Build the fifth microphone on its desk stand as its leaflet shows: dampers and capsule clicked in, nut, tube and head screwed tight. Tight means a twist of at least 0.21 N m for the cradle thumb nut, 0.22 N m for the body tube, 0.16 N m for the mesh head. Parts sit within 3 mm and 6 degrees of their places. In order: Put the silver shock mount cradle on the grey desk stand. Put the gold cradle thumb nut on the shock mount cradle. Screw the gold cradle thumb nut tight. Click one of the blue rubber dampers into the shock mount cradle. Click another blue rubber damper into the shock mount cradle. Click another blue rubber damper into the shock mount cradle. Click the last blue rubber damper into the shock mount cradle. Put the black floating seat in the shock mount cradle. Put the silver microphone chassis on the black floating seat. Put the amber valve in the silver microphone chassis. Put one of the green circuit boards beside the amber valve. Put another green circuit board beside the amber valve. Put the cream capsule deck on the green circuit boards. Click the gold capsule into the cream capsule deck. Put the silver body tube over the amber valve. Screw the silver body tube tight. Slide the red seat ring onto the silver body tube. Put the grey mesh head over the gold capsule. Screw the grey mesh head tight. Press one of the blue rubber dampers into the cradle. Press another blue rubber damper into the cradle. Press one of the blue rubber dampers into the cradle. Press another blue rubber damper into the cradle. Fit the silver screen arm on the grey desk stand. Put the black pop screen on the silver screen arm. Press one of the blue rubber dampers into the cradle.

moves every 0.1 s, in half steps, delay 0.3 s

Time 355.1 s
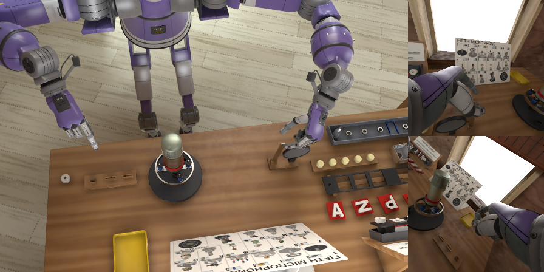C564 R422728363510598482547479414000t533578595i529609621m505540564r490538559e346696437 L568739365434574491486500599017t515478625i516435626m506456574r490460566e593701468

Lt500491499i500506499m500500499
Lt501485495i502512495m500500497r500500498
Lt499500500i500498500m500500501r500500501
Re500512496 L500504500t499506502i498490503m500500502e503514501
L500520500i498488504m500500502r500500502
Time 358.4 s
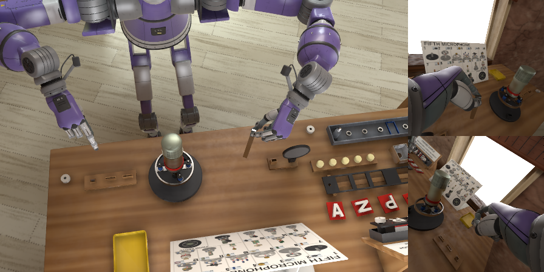C564 R422727363510598482547479414000t533578595i529609621m505540564r490538559e346697437 L540731367433574506509500600000t514462624i518447626m506456566r490459559e591701460

L376508506501530502500t505486495m500499499r500499499e467498427
L383514507500526500500e466502434
R500496500500500500500 L409518504498518501500e469502447
L438528504500512500500
L467522502
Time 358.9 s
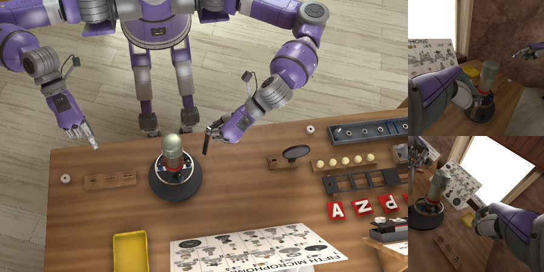C564 R422728363510598482547480414000t533578595i529609621m505540564r490538559e346698437 L508733369438574526538499592000t515462624i518447626m506456563r490458556e585701443

L489512501
hold
hold
hold
hold
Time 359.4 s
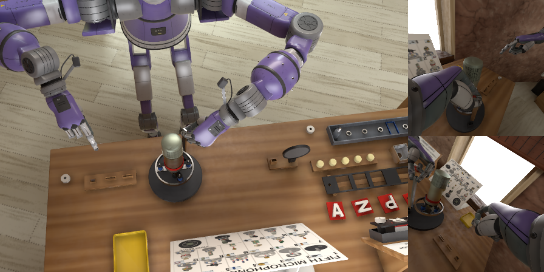C564 R422728362510598482547480414000t533578595i529609621m505540564r490538559e346697437 L493738370441574532547499588000t515462624i518447626m506455563r490458556e580702434

hold
hold
L502508499503476494500t506486495r500499500
L503514501506456490500
L502506504503464494500
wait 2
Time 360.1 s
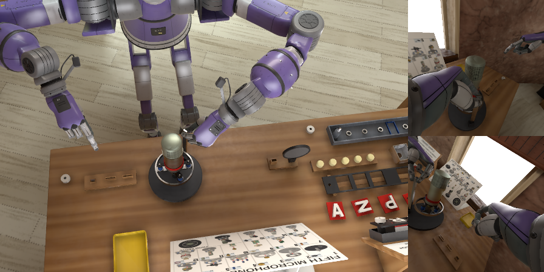C564 R422728362510598482547480414000t533578595i529609621m505540564r490538559e346697437 L493739369440576524533496594000t517462624i518447626m506455563r490457556e581698436

L499502498
hold
hold
hold
hold
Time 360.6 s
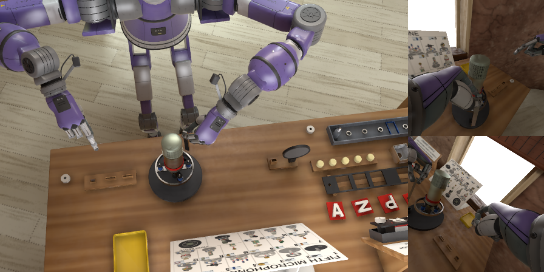C564 R422727362510598482547480414000t533578595i529609621m505540564r490538559e346697437 L493739369439576521527495596000t517462624i518447626m506455563r490457556e582697437

L502504499500502500500
L502508499500504500500
L501512497500506500500
L501512497500506500500
L502512499500504500500
L500512500
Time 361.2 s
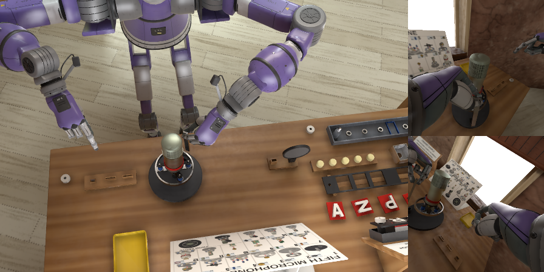C564 R422727363510598482547480414000t533578595i529609621m505540564r490538559e346697437 L494741369439576522530495595000t517462624i518447626m506455563r490457556e581698436

L500512500
L500512500
L502512499
L502512499
L500512500
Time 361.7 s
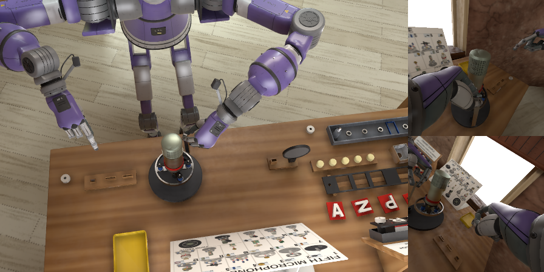C564 R422727363510598482547480414000t533578595i529609621m505540564r490538559e346697437 L494744369440576524531495595000t517462624i518447626m506455563r490457556e581699436

L500512500
L500508500
L500504500
hold
Lt503485495
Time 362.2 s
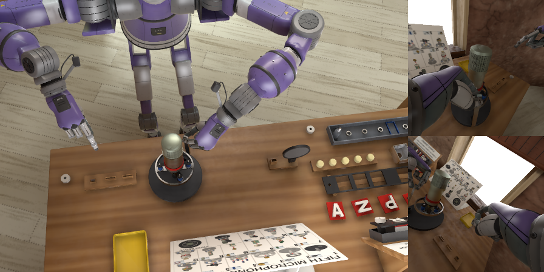C564 R422727363510598482547480414000t533578595i529609621m505540564r490538559e346697437 L494747369440576524531495595000t518462624i518447626m506455563r490457556e581701436

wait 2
L500486500
L500470500e501482502
L500462500e502478504
L500466500e502484504
L500476500e502490504
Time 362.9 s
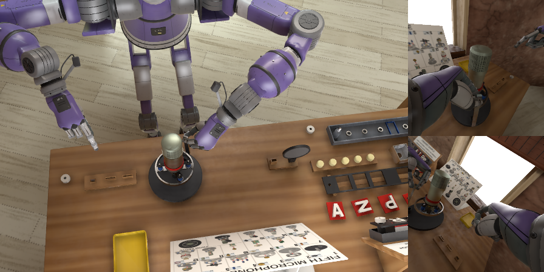C564 R422728363510598482547480414000t533578595i529609621m505540564r490538559e346697437 L494744369440576523531496595000t517462624i518447626m506455563r490457556e581700436

hold
hold
hold
hold
hold
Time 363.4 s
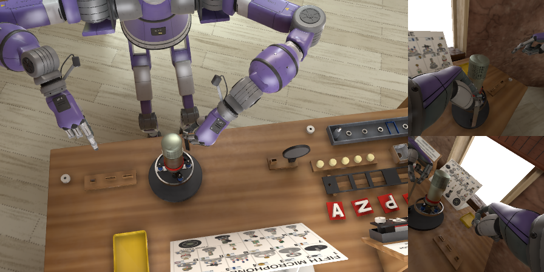C564 R422727363510598482547480414000t533578595i529609621m505540564r490538559e346697437 L494739369440576523531496595000t517462624i518447626m506455563r490457556e581697436

hold
L500494500489510504500
L499490503478520510500
L501492502481516508500
hold
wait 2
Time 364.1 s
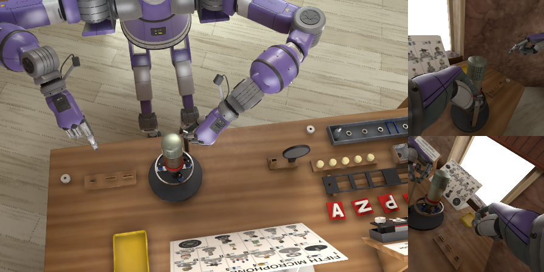C564 R422727363510598482547480414000t533578595i529609621m505540564r490538559e346697437 L494738369439576521539506592000t517462624i518447626m506455563r490457556e582701438

hold
hold
hold
L500502500
L500508500500502500500
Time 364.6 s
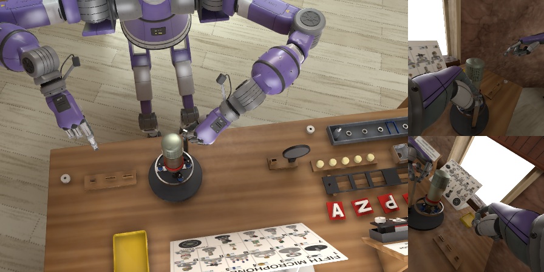C564 R422727363510598482547480414000t533578595i529609621m505540564r490538559e346697437 L494738369439576521540507591000t517462624i518447626m506455563r490457556e582701438

L500512500
L499512498500502500500
L497512499500502500500t502486495
L498512501
L500512500
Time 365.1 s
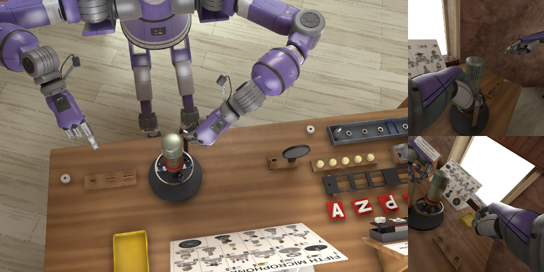C564 R422727363510598482547480414000t533578595i529609621m505540564r490538559e346697437 L494740369439576522541507591000t517462624i518447626m506455563r490457556e582702437

L500500500
L500498500
hold
hold
hold
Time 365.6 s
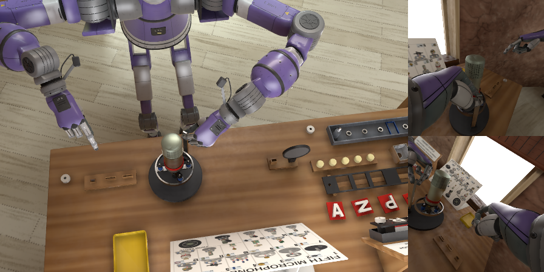C564 R422727363510598482547480414000t533578595i529609621m505540564r490538559e346697437 L494741369439576522542507591000t518462624i518446626m506455563r490457556e582703437

hold
L500494500
L500488500
hold
hold
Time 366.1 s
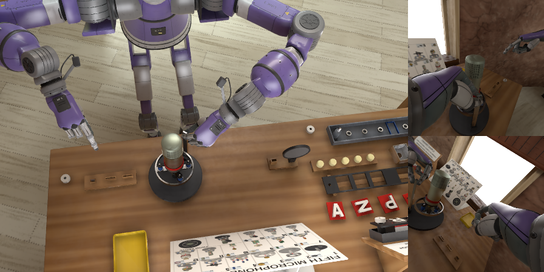C564 R422727363510598482547480414000t533578595i529609621m505540564r490538559e346697437 L494741369439576522542507591000t518462624i518446626m506455563r490457556e582703437

hold
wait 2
L501502502
L501506502500502500500
L501510502
L500512500500502500500
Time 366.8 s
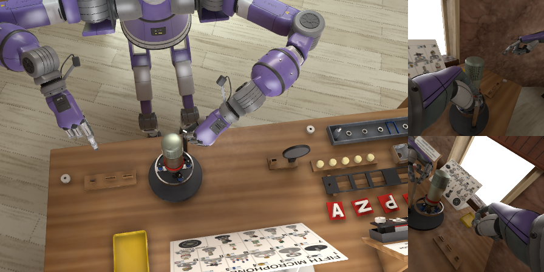C564 R422727363510598482547480414000t533578595i529609621m505540564r490538559e346697437 L494739369439576522542507591000t518462624i518446626m506455563r490457556e582703437

L501512502
L501512502
L502512499
L502512499
L500512500
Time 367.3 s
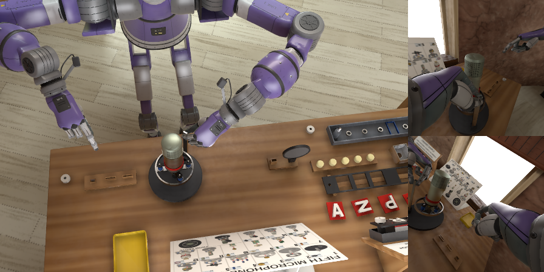C564 R422727363510598482547480414000t533578595i529609621m505540564r490538559e346697437 L494742370439576523543507590000t518462624i518446626m506455563r490457556e582704437

L500512500t500486495
L500514500
L500512500
L500512500
L500510500
